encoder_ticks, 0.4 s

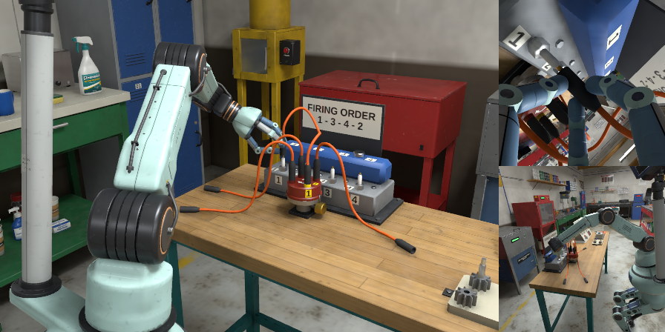R joints -32 40 69 -64 80 114, 604 131 954, 39 -74 -54, 31 -45 84, 19, tips 0 -24 146, 15 5 148, -13 1 146. Torso joints 164. Base. Camera -488 -601 1392, 74 57 -36, 61 -80 -2
1689,2502,2836,1314,2957,3340,19,0,-24,146,15,5,148,-13,1,146,164,0,0,2048

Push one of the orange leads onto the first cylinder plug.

1691,2513,2843,1310,2948,3354,4,0,-24,147,-3,0,139,3,0,138,163,0,0,2048
